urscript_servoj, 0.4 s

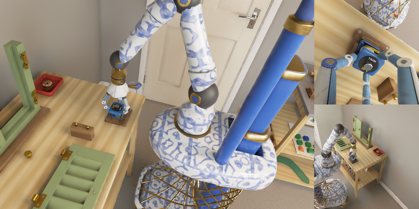R joints 33 22 30 131 -24 31 -72, 400 -37 65, 2 -2 -100, 3 100 -2, 59, tips 0 -34 146, 36 20 146, -33 18 146. Torso joints 496. Base. Camera 192 709 823, 3 -73 -68, -97 -17 14
servoj([0.5705, 0.3884, 0.5295, 2.2874, -0.4168, 0.5362, -1.2516])
rq_move(148)
set_thumb([0.000, -0.034, 0.146])
set_index([0.036, 0.020, 0.146])
set_middle([-0.033, 0.018, 0.146])
set_torso([0.496])
set_base([0.000, 0.000, 0.0000])

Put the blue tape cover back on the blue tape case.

servoj([0.5768, 0.3911, 0.5263, 2.2943, -0.4191, 0.5311, -1.2580])
rq_move(174)
set_thumb([0.000, -0.029, 0.145])
set_index([0.022, 0.016, 0.143])
set_middle([-0.019, 0.014, 0.143])
